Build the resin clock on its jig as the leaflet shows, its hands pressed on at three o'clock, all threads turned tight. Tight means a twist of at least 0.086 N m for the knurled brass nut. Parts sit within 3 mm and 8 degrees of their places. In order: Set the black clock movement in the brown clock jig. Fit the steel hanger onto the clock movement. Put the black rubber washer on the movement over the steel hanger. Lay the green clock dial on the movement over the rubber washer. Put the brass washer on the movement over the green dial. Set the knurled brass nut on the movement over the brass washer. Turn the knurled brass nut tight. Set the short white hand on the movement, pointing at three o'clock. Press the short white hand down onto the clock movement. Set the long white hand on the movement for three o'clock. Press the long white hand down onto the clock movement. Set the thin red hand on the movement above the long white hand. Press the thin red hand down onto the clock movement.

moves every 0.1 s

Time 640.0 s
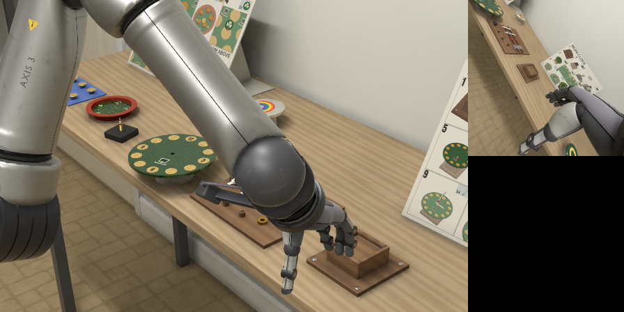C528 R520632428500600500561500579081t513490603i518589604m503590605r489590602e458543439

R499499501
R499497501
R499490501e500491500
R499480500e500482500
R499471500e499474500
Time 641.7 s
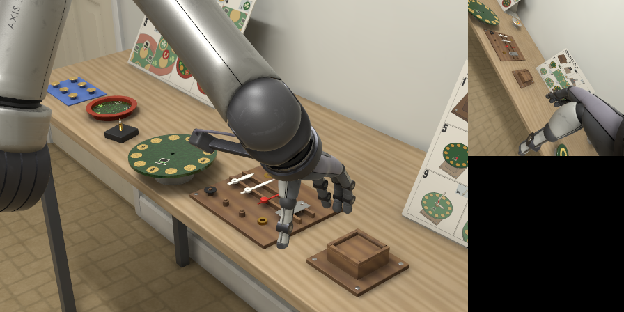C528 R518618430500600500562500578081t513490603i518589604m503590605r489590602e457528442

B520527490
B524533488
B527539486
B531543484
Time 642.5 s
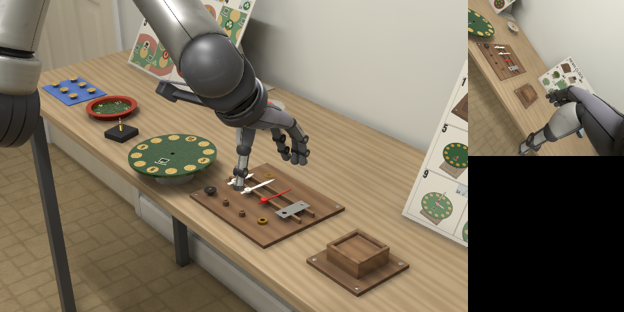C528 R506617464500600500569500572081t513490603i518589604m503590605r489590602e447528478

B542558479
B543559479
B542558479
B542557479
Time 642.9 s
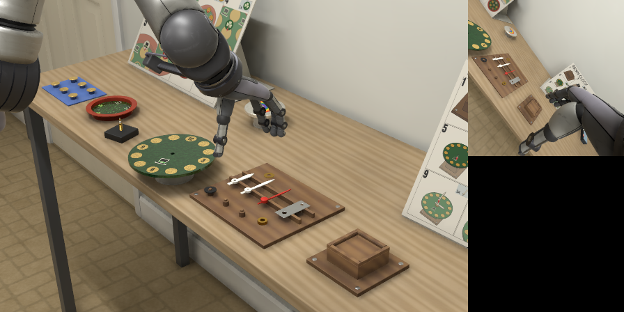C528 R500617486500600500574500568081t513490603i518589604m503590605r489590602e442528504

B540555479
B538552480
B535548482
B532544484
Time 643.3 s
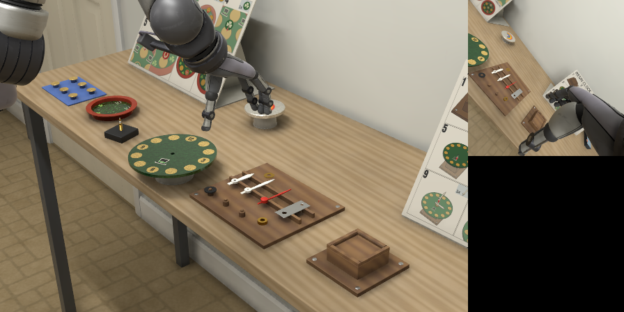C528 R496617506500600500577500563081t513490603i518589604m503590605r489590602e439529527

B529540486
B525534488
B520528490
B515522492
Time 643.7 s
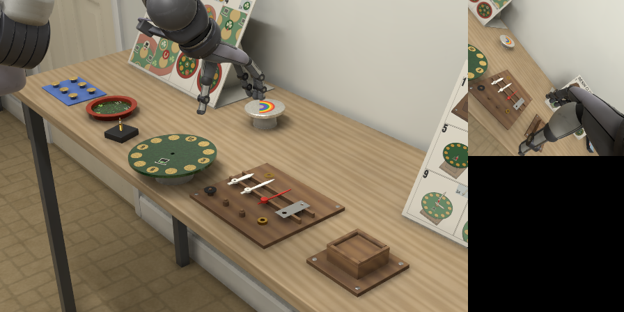C528 R494617519500600500580500561081t513490603i518589604m503590605r489590602e438529544

B510515494
B506508497
hold
hold
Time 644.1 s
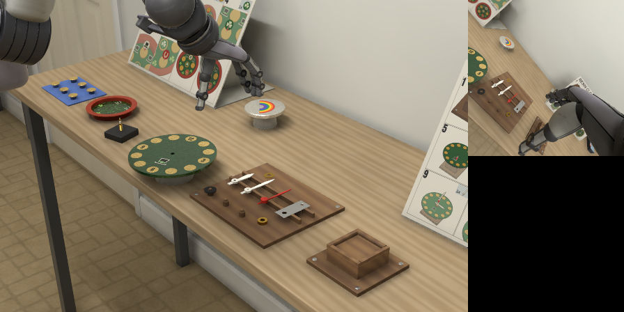C528 R494617521500600500580500560081t513490603i518589604m503590605r489590602e438529548

hold
hold
hold
hold
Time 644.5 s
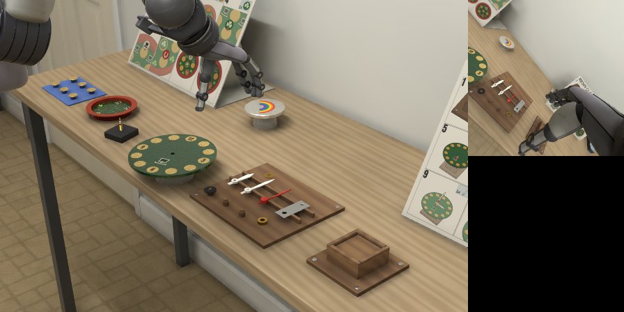C528 R494617521500600500580500560081t513490603i518589604m503590605r489590602e437528548

hold
hold
R497501507500495500500t500505501i500495501m500495500r500495500e504503506
R494504517500489500500e506505512
R488510533500481500500t500505501i500495501m500495500r500495500e503505516
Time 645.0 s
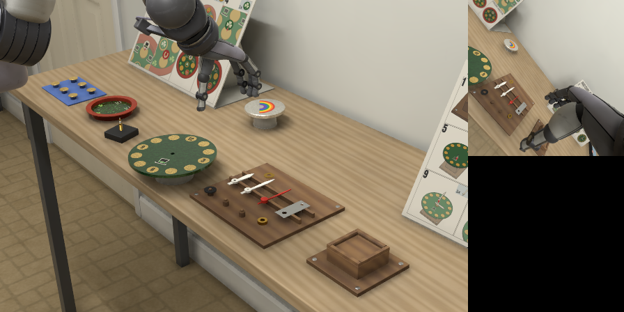C528 R492618524500600500575500566078t513494604i518584605m503585605r490585602e438529550

R482515548500475500500t500504501m500499500r500497500e497503517
R476520561500471500500t500512502i500494501m500497500e491501519
R470522569500469500500t500504501i500499500m500499500e489502522
R467524573500468500500t500510501i500495501m500496500e488503524
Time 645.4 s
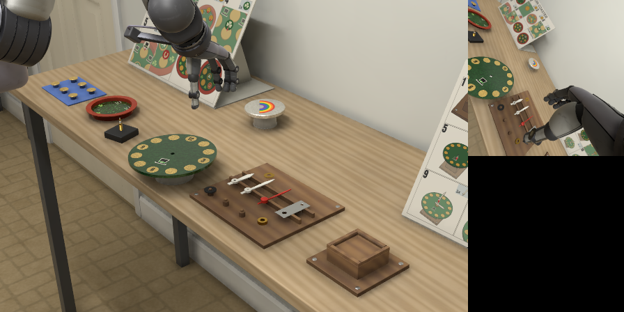C528 R484625544500600500550500587068t513502606i518580606m503583605r490583602e436530556

R466526574500468500500t500494499i500503499m500499500e488502520
R465527574500469500500t500501500i500498500m500498500e489503519
R463527573501469500500t500493498i500503499m500501500e491505521
R462527572501470500500t500496499e494506518
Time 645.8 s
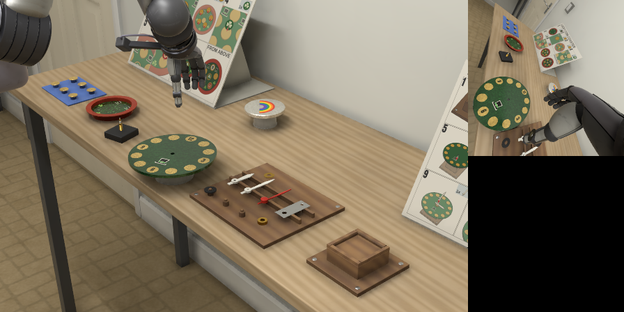C528 R471634567500600499516501599069t513500605i518581606m503582605r490583602e432531564

R461528572501469500500e501505509
R460529571500470500500e507506504
R460529571501469500500e513508505
R459530570501470500500e520513508
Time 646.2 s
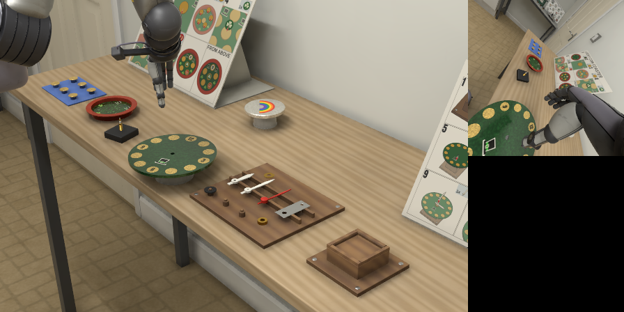C528 R457644590500600499480501598073t512497605i518582605m503582605r490583602e432533567

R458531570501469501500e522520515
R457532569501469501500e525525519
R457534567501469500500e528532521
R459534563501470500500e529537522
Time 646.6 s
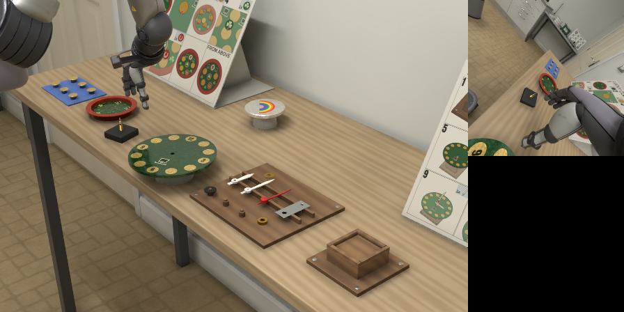C528 R442656612500600499447501585073t512497605i518582605m503582605r490583602e439541573

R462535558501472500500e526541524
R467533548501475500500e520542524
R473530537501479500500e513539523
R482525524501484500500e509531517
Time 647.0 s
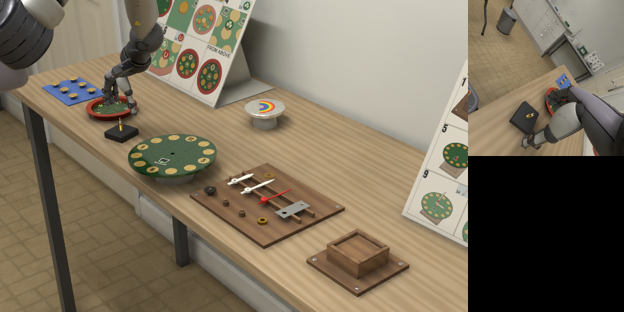C528 R431667627500600499425500566073t512497605i518582605m503582605r490583602e446554582

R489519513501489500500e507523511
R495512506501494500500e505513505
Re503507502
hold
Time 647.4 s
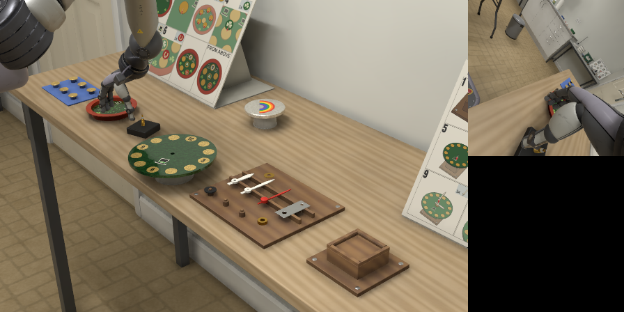C528 R429671629500600500420500560073t512497605i518582605m503582605r490583602e447560585

hold
R499499500
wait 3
R506495502500498500500e501498498
R515492504500497500500e501498498
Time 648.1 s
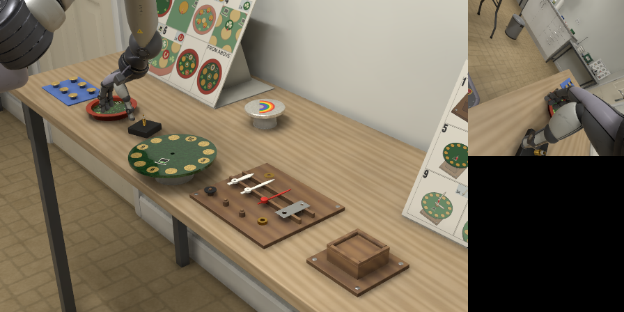C528 R429670629500600500420500560073t512497605i518582605m503582605r490583602e448560585

R527492508500495500500e503502499
R533497509500494499500e507508499
R530502508499495499500e508513501
R522506506499496500500e507514502
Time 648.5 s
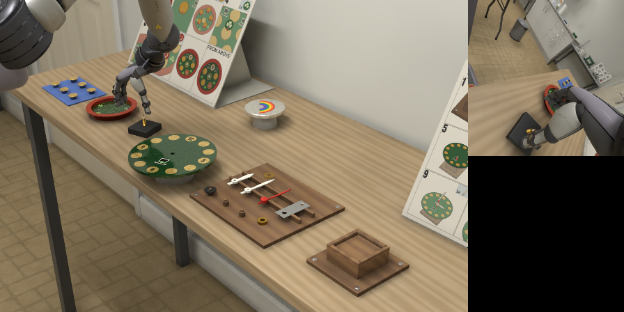C528 R439669632500600500417500555073t512497605i518582605m503582605r490583602e449562585

R512505503e504510502
Re502505501
R501501500
hold
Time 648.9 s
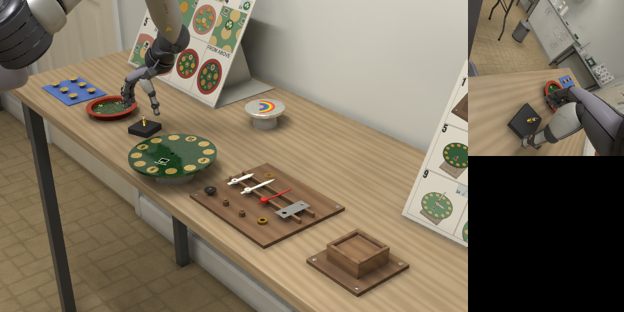C528 R442670633500600499416500554073t512497605i518582605m503582605r490583602e450565585

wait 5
R498499500
hold
hold
R499499501
hold
hold
hold
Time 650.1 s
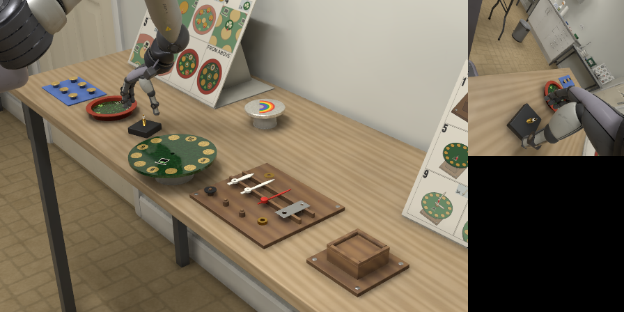C528 R442670634500600499416500554073t512497605i518582605m503582605r490583602e450565585

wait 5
R500504499
R500509499
R500516499
R500521500
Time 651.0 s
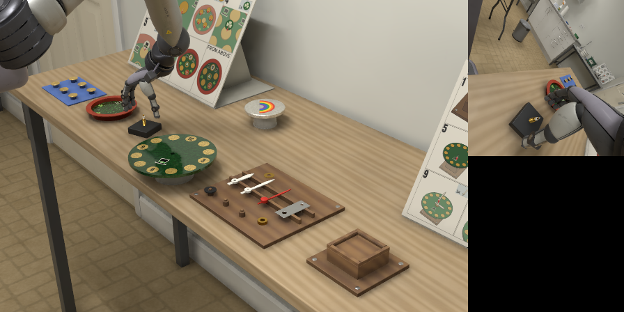C528 R442673633500600499416500554073t512497605i518582605m503582605r490583602e451567586

R499523500
R499522500
R499516500501500499500
R499511500
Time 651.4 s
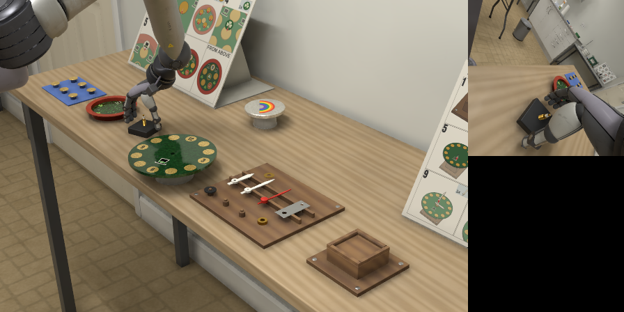C528 R442680633500600499416500554073t512497605i518582605m503582605r490583602e453573587

R499505500
R499502500500500500500
hold
Rt500503500i500496500m500496500r500496500
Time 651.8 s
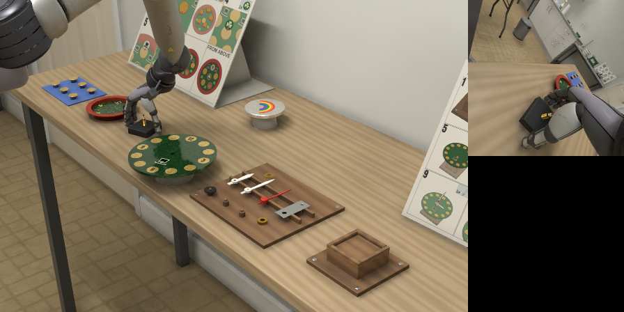C528 R442682633500600500415500553073t512497605i518582605m503582605r490583602e454575587

Rt500504500i500495500m500495500r500495500
Rt500504500i500495500m500495500r500495500
Rt500503500i500495500m500495500r500495500
Rt500503500i500495500m500495500r500495500
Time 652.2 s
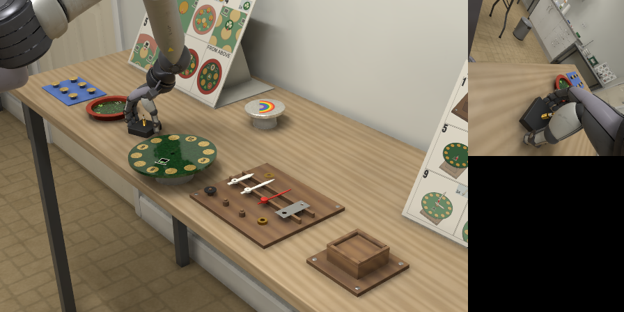C528 R442682633500600500415500553061t513502605i518575605m503575605r490576602e454575587

Rt500503500i500495500m500495500r500495500
Rt500503500i500495500m500495500r500495500
Rt500503500i500495500m500495500r500495500
Rt500503500i500495500m500495500r500495500
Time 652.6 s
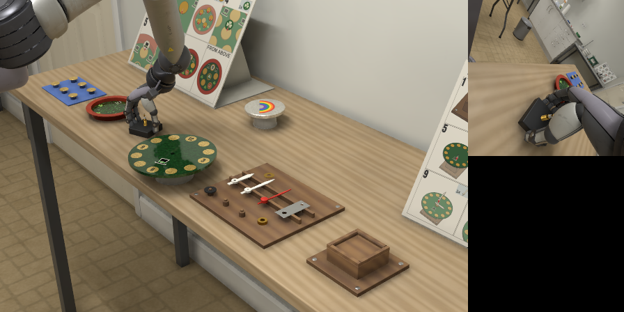C528 R442682633500600500415500553054t513504605i518570605m503570605r490570602e454575587

Rt500500499i500499500m499500500r500494500
Rt500509500i500496500m500499500r500496500
Rt500519499i500492499m500497499r500499500
Rt501524498i500489499m500494499r500498500
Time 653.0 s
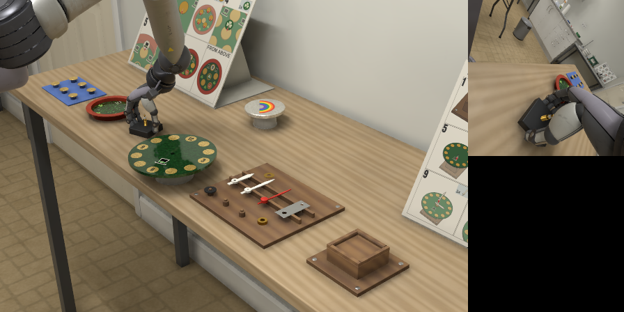C528 R442682633500600500415500553052t513505604i518569605m503569605r489569602e454575587

Rt500522498
Rt500524497i500487498m500492499
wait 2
R499491500
R499482500e494483499
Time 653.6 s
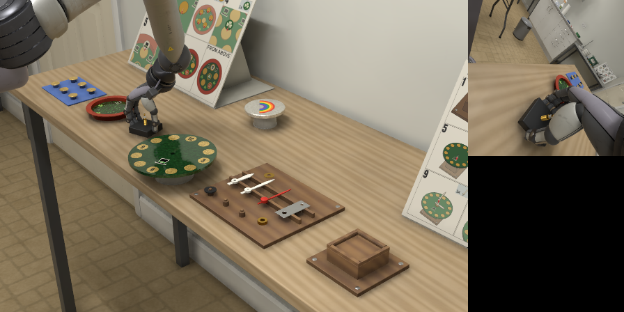C528 R442681633500600500416500553051t513505604i518568605m503569605r489569603e453574587

R499468500e491473497
R499457500e487463494
R499450500e485459491
R499449500e484460490
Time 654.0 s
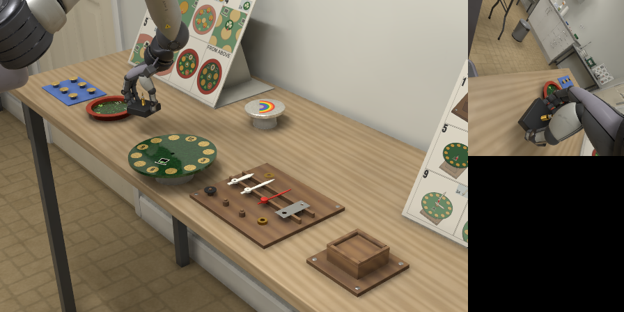C528 R442667633500600500416500554051t513505604i518568605m503569605r489569603e450563585

R499456499e485467491
R499466500
R499480500
hold
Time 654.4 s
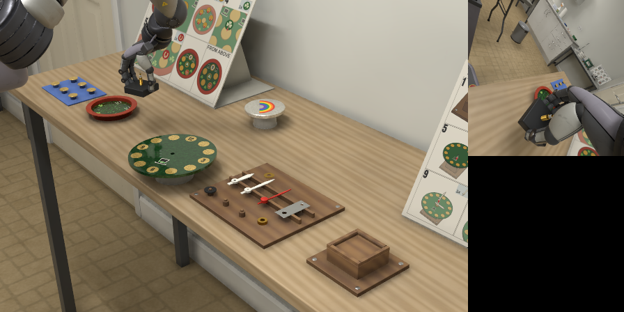C528 R442656633500600500416500554051t513505604i518568605m503569605r489569603e446554582

hold
hold
hold
B500497500
B500488500
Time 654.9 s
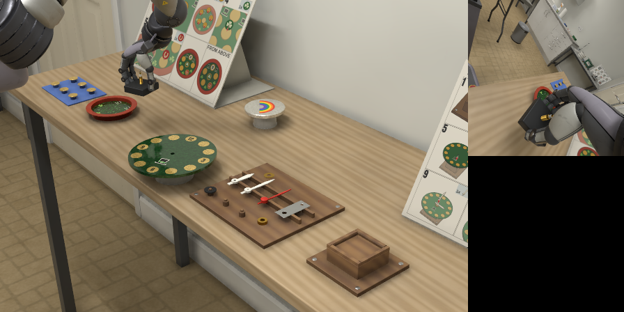C528 R442656633500600500416500553051t513505604i518568605m503569605r489569603e446554582

R500499499 B499475501
B498461501
B498450501
B498442501
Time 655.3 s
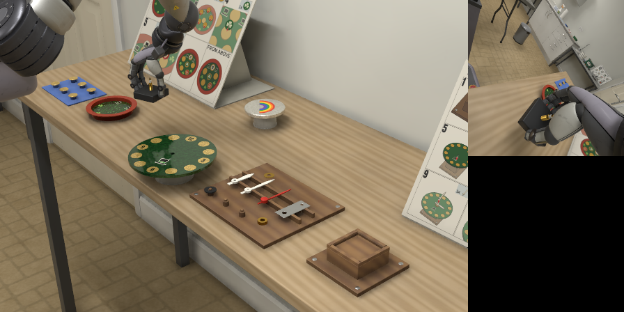C528 R450656621500600500415500553051t513505604i518568605m503569605r489569603e454554570

Rt499524497r501497499 B498438502
B498437502
B499438501
B499442501
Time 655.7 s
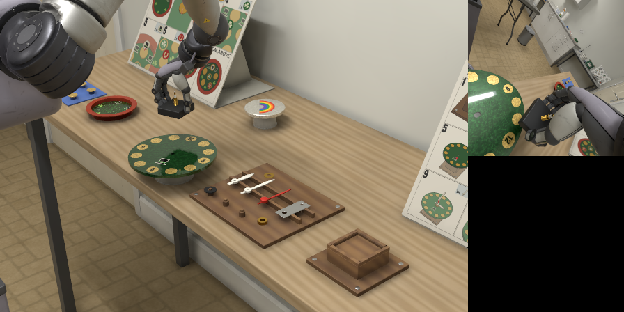C528 R465656600500600500415500553051t512505604i518568605m503569605r490569602e470554548

B498449501
B498459501
B499471501
B500485501
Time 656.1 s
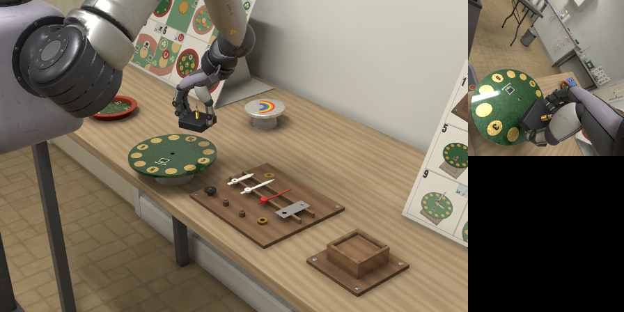C528 R476656584500600500415500553051t512505604i518568605m503569605r490569602e480554534

hold
hold
hold
hold
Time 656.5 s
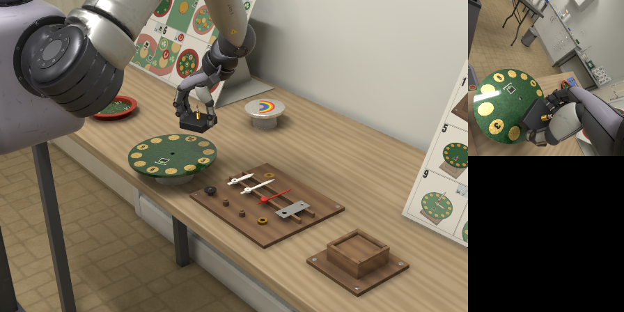C528 R476656585500600500415500553051t512505604i518568605m503569605r490569602e481554533

hold
hold
hold
hold
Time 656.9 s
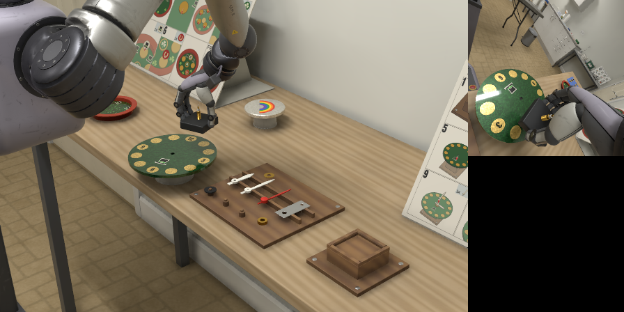C528 R476656584500600500415500553051t512505604i518568605m503569605r490569602e481554533

R504499493500501500500t501524497r500497500
R511498483500503500500
R523498468500505500500
R533498454500506500500e520490469
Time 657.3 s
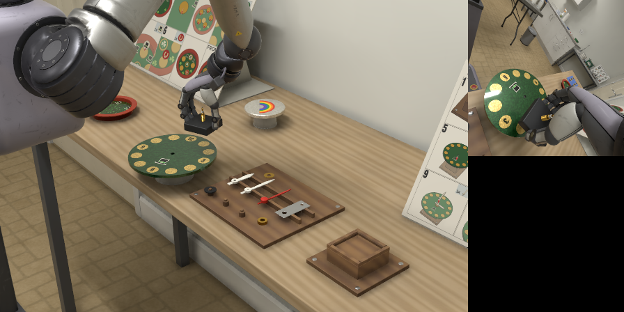C528 R480656580500600500416500555051t512505604i518568605m503569605r490569602e483552530

R542499442500507500500e523490462
R547499434500507500500e524492458
R550500430500507500500e524495456
R550501428500507500500e522498456
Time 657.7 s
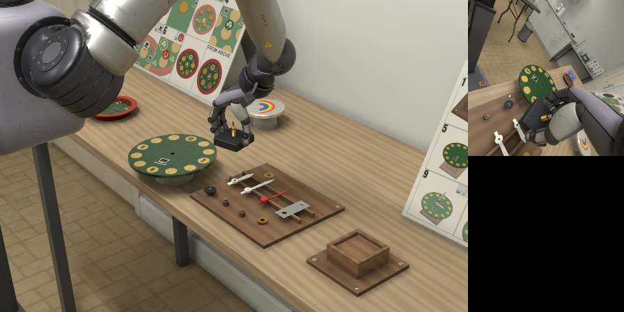C528 R496655560500600501421500561051t512505604i518568605m503569605r490569602e492550516

R550503429500507500500e520502458
R550504429500507500500e519505459
R550505429500507500500e518509461
R551506429500507499500e518513463
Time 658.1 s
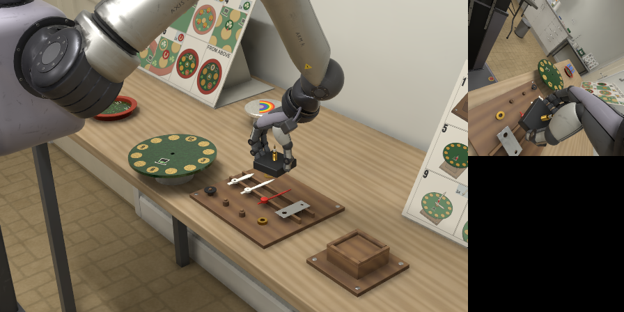C528 R514657537500600501426499568051t512505604i518568605m503569605r490569602e500551502

R551507429499508499500e517517464
R550509430499508499500e517522466
R546512434499507500500e517527468
R542514440500507500500e516530472
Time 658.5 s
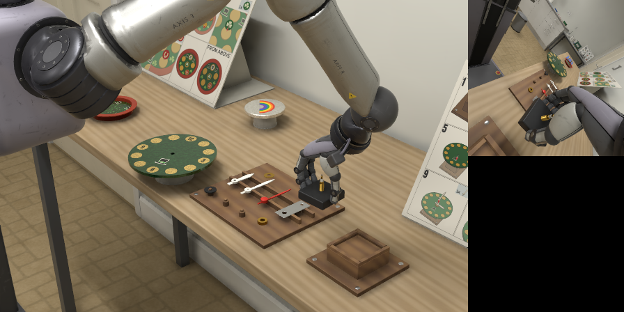C528 R533660514500600501433499574051t512505604i518568605m503569605r490569602e506558491

R534518451500506500500
R526520463500505499500
R515519478
R507516490499502499500
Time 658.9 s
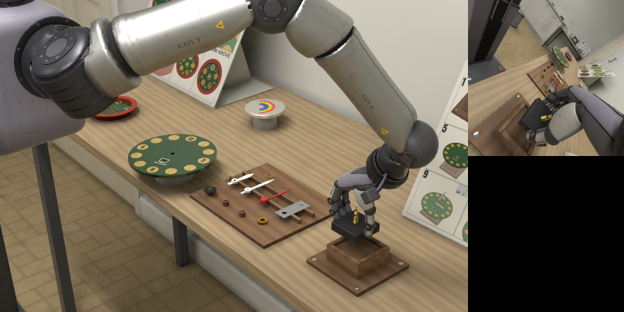C528 R543666501500600502437499578051t512505604i518568605m503569605r490569602e511568484

R501510497
hold
Rt502524497i499487498m501493498
hold
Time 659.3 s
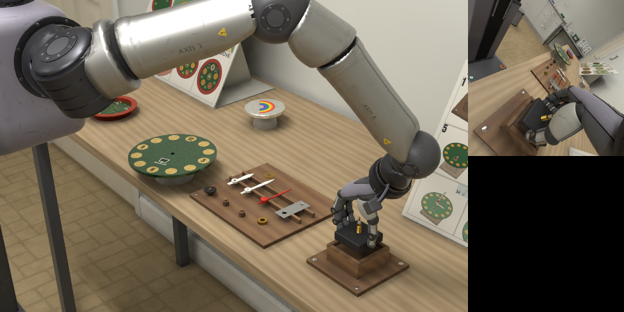C528 R544669500500600501438500578051t513505604i518568605m503569605r490569602e512571484

R499499501
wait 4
R499499501
hold
hold
R499499501
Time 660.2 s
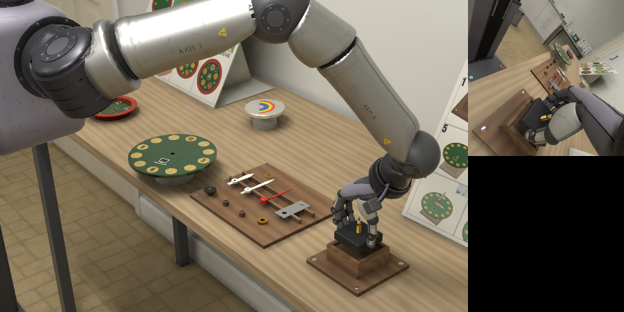C528 R544669500501600501438500578051t514505605i517568605m504568605r490569602e512571484

R499501501t500524497m500493499
R499503501500499500500
R499504500
R499506500
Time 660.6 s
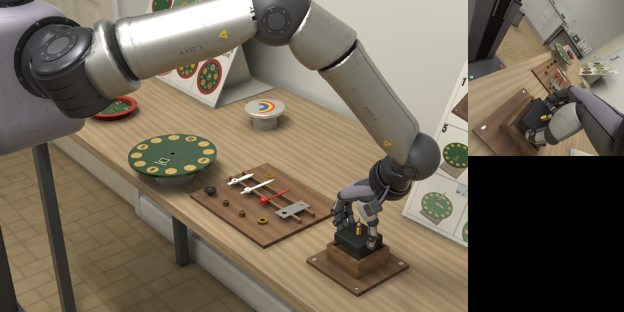C528 R544671500500600501437500578051t514505605i517568605m503569605r490569602e512572484

R498507500
R499507500
R499505501
R499503501
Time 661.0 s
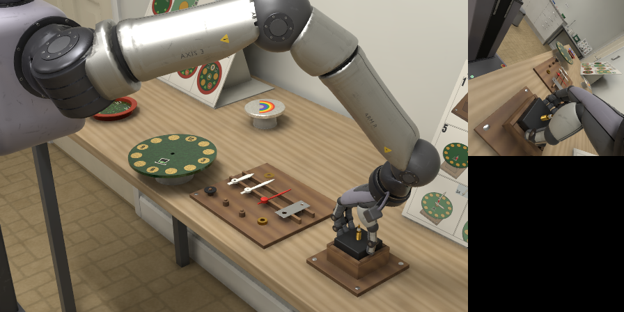C528 R544673500500600501437500578051t514505605i517568605m503568605r490569602e512574484

Rt499524497
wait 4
Rt499518498i500491499m500495499
Rt500506500i500497500m500498500r500499500
Rt500499500i500501500m500501500r500501500
Rt500498500i500502500m500502500r500503500
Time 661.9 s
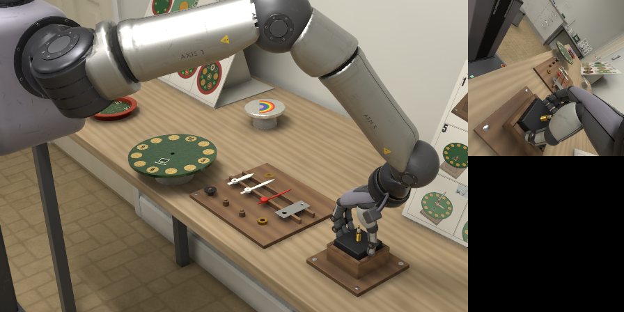C528 R544673500500600501437500578054t513503604i517569605m503569605r490569602e512574484

Rt500498500i500504500m500504500r500504500
Rt500497500i500505500m500505500r500505500
Rt500493500i500510500m500510500r500510500
Rt499495500
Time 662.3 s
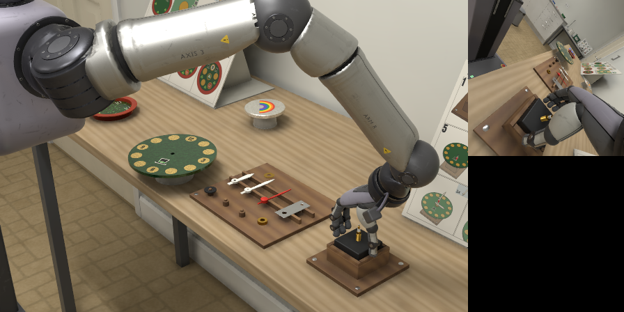C528 R544673500500600501437499578068t513497604i517577605m503577605r490578602e512574484

Rt499499500
hold
R499498500
R499492500t500501500
R499483500
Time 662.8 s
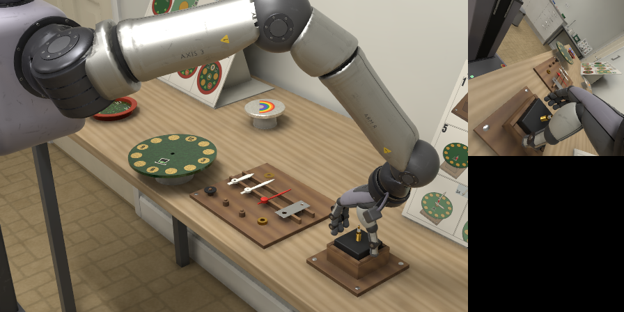C528 R544673500500600501437499578070t513498604i517580605m503580605r490581602e512574484

R499471500
R499463500e491473501
R499464501e491475502
R498471501e492480502
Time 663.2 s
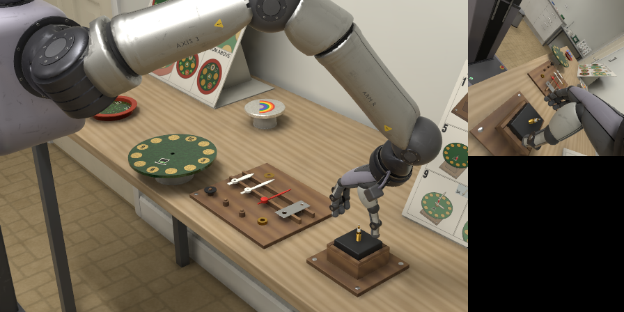C528 R544663500501600501437500578070t513498604i517580605m503580605r490581602e510566484

R499483501
R499492500
hold
hold
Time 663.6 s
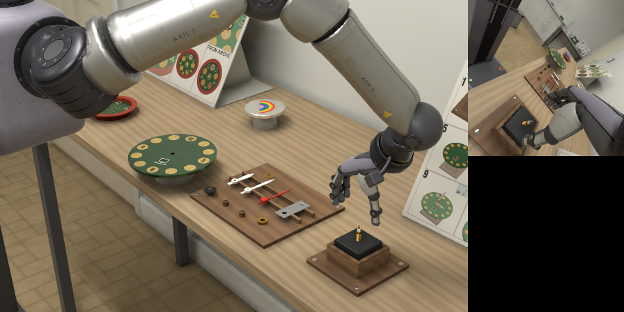C528 R544658500500600501437499578070t513498604i517580605m503580605r490581602e509563484

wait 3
Ri500501500
Rt500498500i499503500m500490499r500494500
Rt500495500i497506500m501467485r500472493
Rt500493499i496507499m501461469r501456474
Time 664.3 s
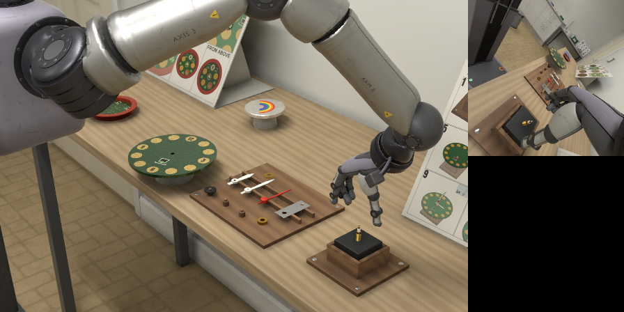C528 R544658500500600501437500578064t512494604i515586605m504556597r490561599e509563484

Rt500494499m502471461r502464459
Ri498502499m501488473r502482463
hold
hold
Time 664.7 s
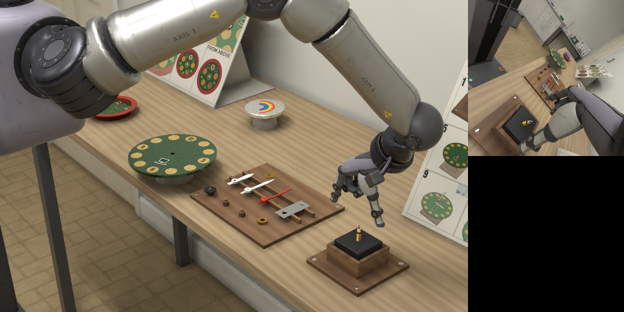C528 R544658500500600501437500578060t512490603i513587604m505537563r492533557e509563484

Rm500500499r500500497
R498499502t500507501i500493499
R496499506t500510498i500488493
R493500512t500512493i500487489
